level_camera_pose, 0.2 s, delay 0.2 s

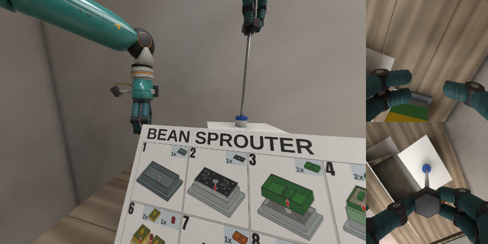R 151 -164 311, 1 100 1, 63 -1 78, 23, tips 0 -20 145, 12 20 146, -12 20 146. L -110 101 350, 0 100 0, -9 0 100, 33, tips 0 26 129, 12 -24 131, -12 -24 131. Base. Camera 312, 0 20 98, 100 0 0
R538459328501600501563499578023t500500500i500500500m500500500 L472525338500600500491500600033t500500500i500500500m500500500 B500500500

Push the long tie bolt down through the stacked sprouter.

R538473328500600500563500578008t500523490i500482493m500481493 L472525337500600500491500600033
